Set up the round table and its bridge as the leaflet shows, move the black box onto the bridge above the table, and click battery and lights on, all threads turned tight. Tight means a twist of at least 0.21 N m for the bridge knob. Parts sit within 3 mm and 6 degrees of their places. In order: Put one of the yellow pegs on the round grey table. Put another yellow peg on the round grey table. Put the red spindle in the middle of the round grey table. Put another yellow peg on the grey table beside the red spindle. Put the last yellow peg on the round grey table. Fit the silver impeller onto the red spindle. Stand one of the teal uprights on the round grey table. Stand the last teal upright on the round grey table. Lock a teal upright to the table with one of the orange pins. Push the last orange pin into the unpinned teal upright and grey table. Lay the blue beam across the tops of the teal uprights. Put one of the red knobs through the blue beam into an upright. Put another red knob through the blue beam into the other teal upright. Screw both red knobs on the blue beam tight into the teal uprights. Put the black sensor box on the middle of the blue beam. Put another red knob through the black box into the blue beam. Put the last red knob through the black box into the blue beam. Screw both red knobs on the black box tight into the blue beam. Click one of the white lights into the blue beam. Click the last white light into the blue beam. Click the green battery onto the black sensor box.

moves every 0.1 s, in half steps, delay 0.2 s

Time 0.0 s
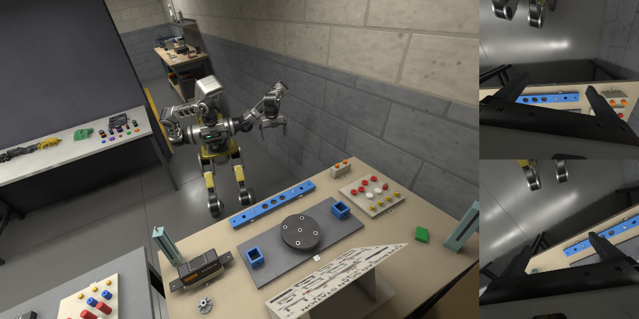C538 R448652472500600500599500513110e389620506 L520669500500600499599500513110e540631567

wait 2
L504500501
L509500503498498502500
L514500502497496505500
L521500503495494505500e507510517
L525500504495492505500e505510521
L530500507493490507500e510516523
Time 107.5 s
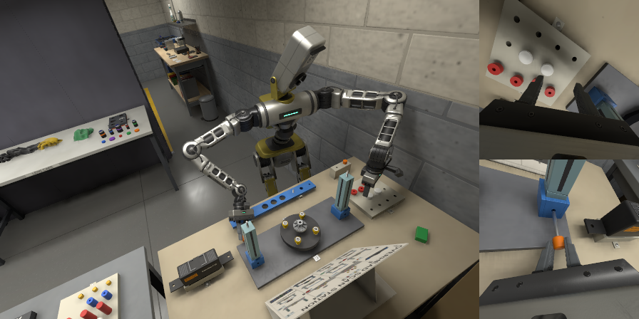C538 R468722385499560420421450464020e421641455 L616708422500600500428500430060e654630479

R504500489
R504500489
R504500489
R504500489
R504500489
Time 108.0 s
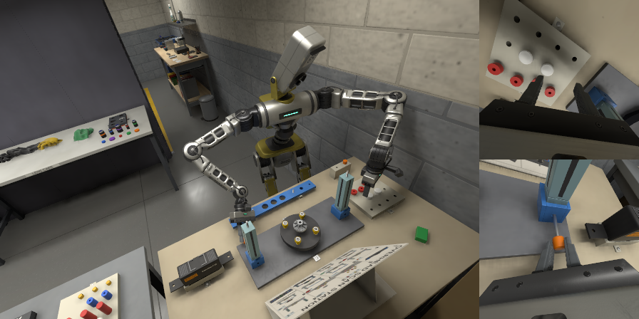C538 R469722382499560420421450464020e422642453 L616708422500600500428500430060e654630479

R504500489
R504500489
R504500489
R505500491
R505500491
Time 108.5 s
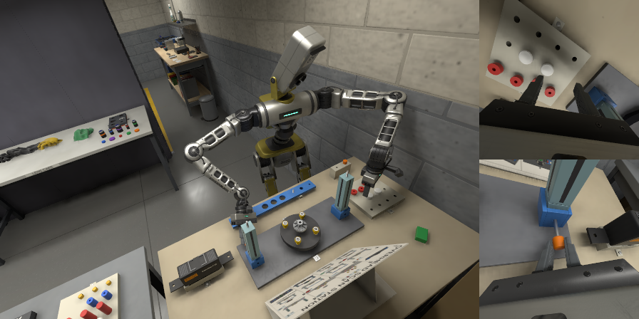C538 R470722379499560420421450464020e423642451 L616708422500600500428500430060e654630479

R504500489
R504500489
R504500489
R504500489
R504500489
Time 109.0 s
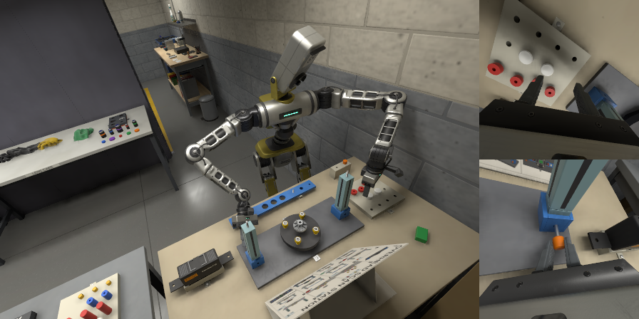C538 R472722377499560420421450464020e425642449 L616708422500600500428500430060e654630479

R504500489
R504500489
R504500489
R502500489
R502500489
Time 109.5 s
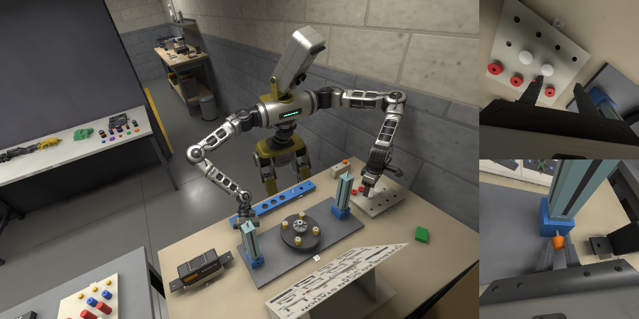C538 R473722374499560420421450464020e426643447 L616708422500600500428500430060e654630479

R504500489
R504500489
R504502489e508494489
R503502491
hold
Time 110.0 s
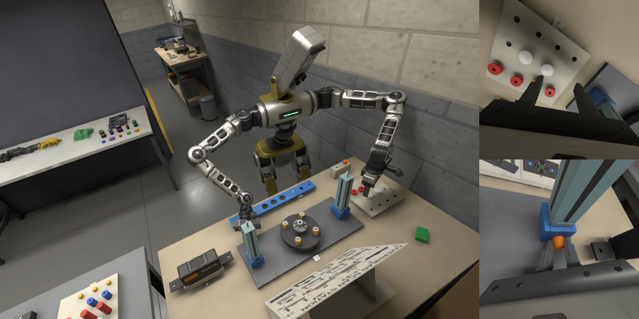C538 R474722371498560420421450464020e428643445 L616708422500600500428500430060e654630479

hold
R500502498500500500500
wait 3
R500500500
hold
hold
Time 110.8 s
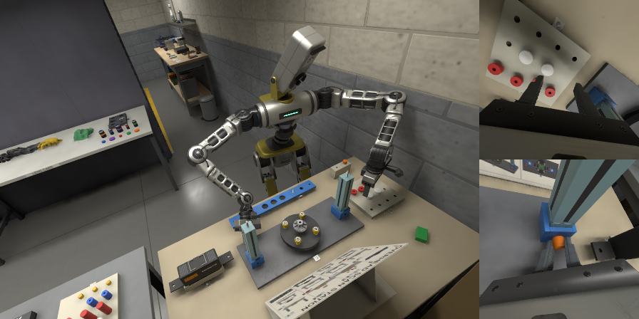C538 R474722371498560420421450464020e428642444 L616708422500600500428500430060e654630479

hold
R500500500500500500516
hold
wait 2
R501498504
R502486516
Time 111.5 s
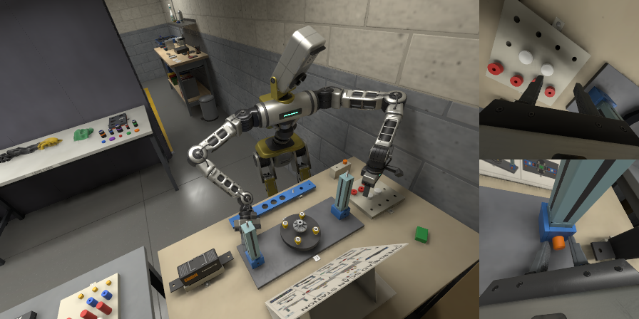C538 R474722371498560420421450464036e428642445 L616708422500600500428500430060e654630479

R503472530
R503462546
R513462559501502494500
R549470567508506476500
R585480574518510459500
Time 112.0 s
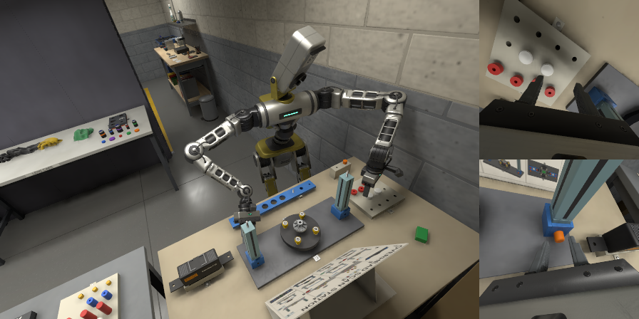C538 R475716379498560420421451464036e425640449 L616708422500600500428500430060e654630479

R603486577524512450500
R609490576526516447500
R611492576530518449500e531508463
R611492574533518452500
R611490574535518454500
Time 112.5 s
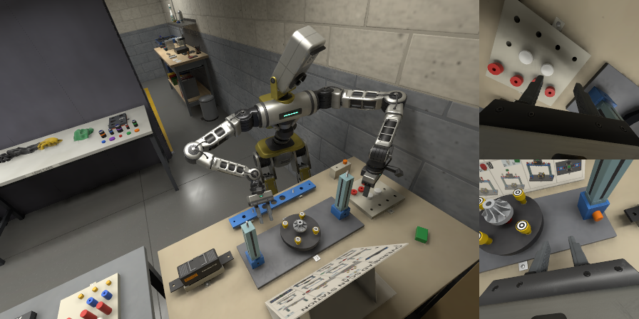C538 R499711399517571432405493469036e424641449 L616708422500600500428500430060e654630479

R609490576537520454500
R609490578540520457500
R609488578542520459500
R609488576543520463500e568530457
R609488576545522465500
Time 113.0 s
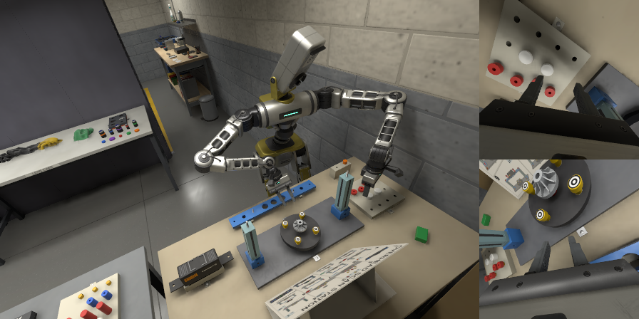C538 R529708420538580454409540493036e436646438 L616708422500600500428500430060e654630479

R609488576547522466500
R609486578550522470500
R607486578551522474500
R607486578553520475500
R607484576553520477500
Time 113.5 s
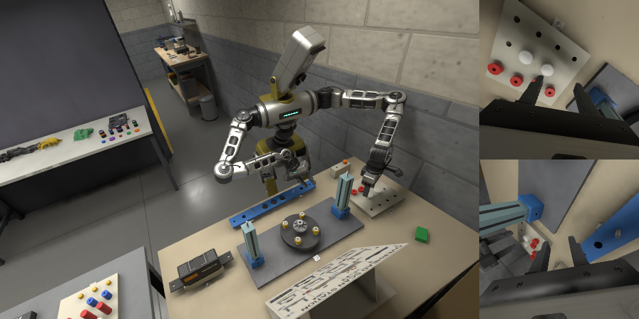C538 R558705441556580479427560534036e457657428 L616708422500600500428500430060e654630479

R607484576556520481500
R607484578556518483500
R606484579557518487500
R605484577557516489500
R605484577559514491500
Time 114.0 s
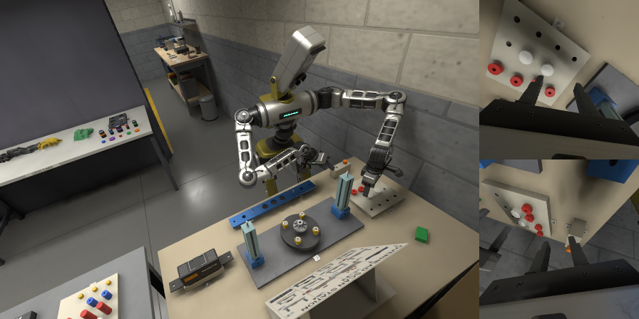C538 R587701462569572507447543573036e481672430 L616708422500600500428500430060e654630479

R603488575558514495500
R591498567552512498500
R555524540532506499500
R518544513
R500534500
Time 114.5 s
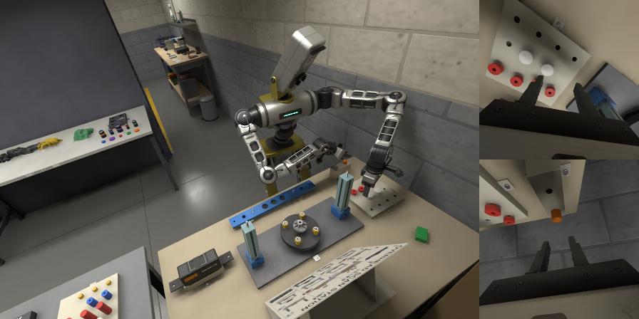C538 R614699482574558533459500591036e506685445 L616708422500600500428500430060e654630479

hold
R500504498500500500500
hold
hold
R500518500
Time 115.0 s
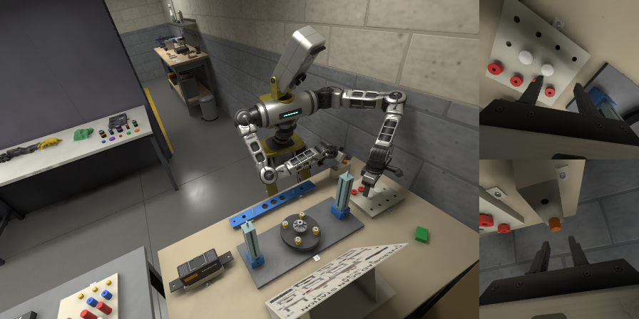C538 R614704482574558534459500591036e505686446 L616708422500600500428500430060e654630479

R500538500
R500544500
R500538498e492506503
R500522500e496502501
R500506500500500498473e498500500
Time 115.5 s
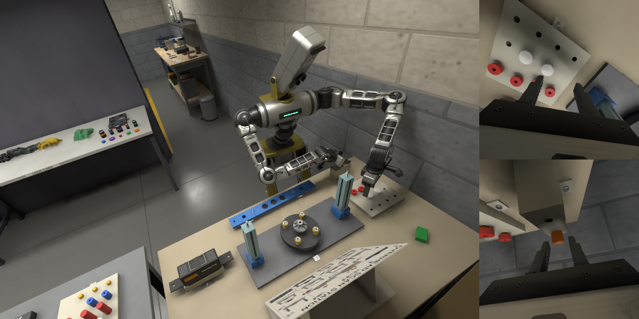C538 R614712482574558534459500591036e503688447 L616708422500600500428500430060e654630479

R500500500
hold
hold
R500496500
R500476500
R502454500
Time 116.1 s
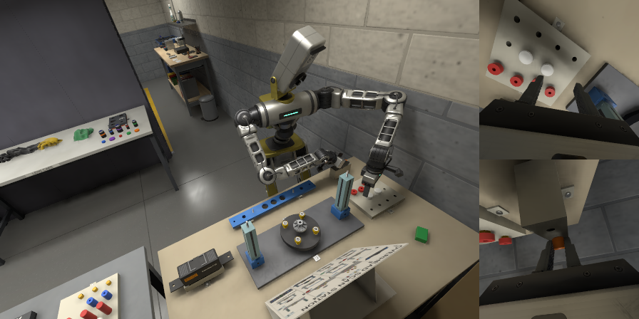C538 R614713482575557534459500591020e503688447 L616708422500600500428500430060e654630479

R500442500
R500438500
R500434500
R497438496496500501500
R478462479475494496500
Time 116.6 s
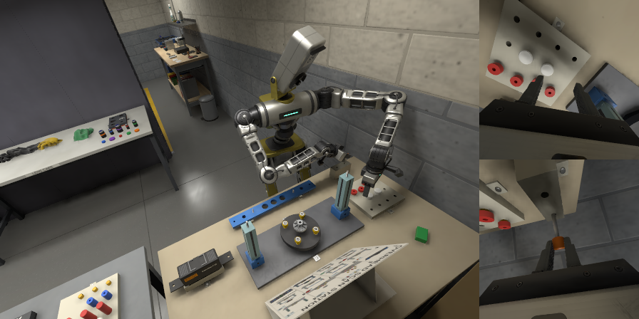C538 R614700482575557534459500591020e505685445 L616708422500600500428500430060e654630479

R459490460452486491500
R447516446438480492500
R442532442434478494500
R440538443433478498500
R440538443433476500500
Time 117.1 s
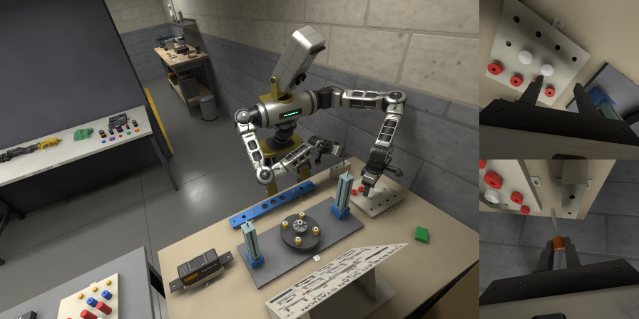C538 R605695473575563519450535580020e500678436 L616708422500600500428500430060e654630479

R440538441434476504500
R440536441434476506500
R440536443435474510500
R440536443435474514500
R440536441436474518500
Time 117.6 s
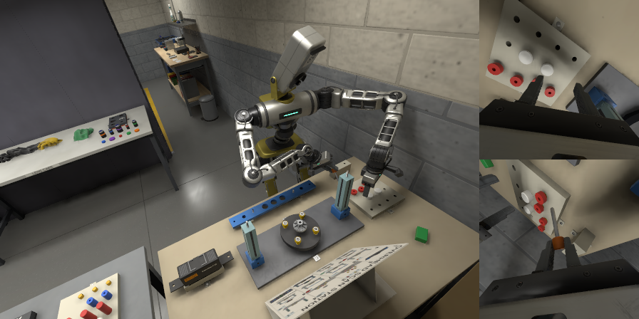C538 R589705457572569494436570532020e486669428 L616708422500600500428500430060e654630479

R438536441437474522500
R440536441439472524500
R447538444445476525500
R470544452464484518500
R494546462485494506500
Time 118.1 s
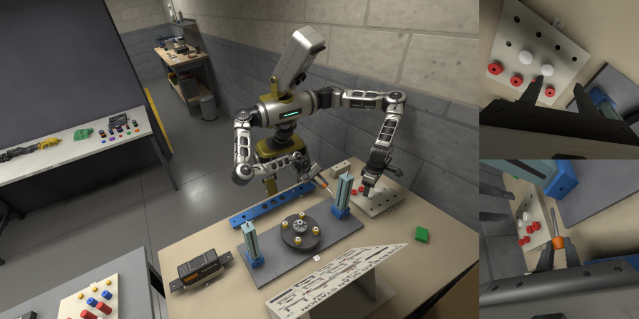C538 R573715441564571470423558474020e477660424 L616708422500600500428500430060e654630479

R503532479
R501510494500500500500
R500500500
hold
hold
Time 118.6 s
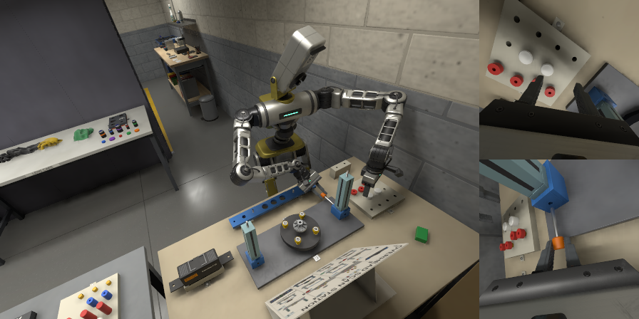C538 R571722434561571464421550464020e476660424 L616708422500600500428500430060e654630479

R502500498
R505498493
R505498491
R504498489
R504500489
R504500489
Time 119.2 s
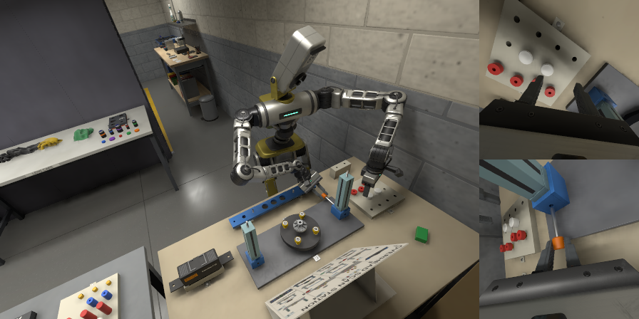C538 R572722433561571464421550464020e476659424 L616708422500600500428500430060e654630479

R504500489
R504500489
R505500491
R505500491
R504500489
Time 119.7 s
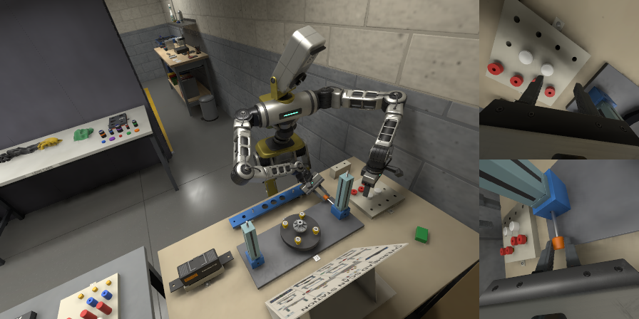C538 R573722430561571464421550464020e477658424 L616708422500600500428500430060e654630479

R504500489
R507500491
R507500491
R504500489
R504500489
